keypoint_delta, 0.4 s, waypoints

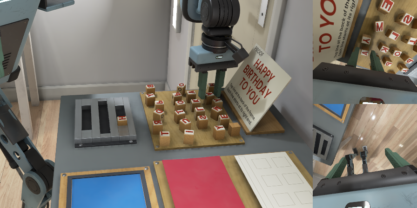R -301 299 564, 0 100 0, -59 0 -81, 110. L 150 461 854, 0 100 0, -94 0 -34, 32. Base. Camera 493, 2 51 86, 100 -4 0

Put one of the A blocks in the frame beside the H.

L500507500500500500500500500 B500500500
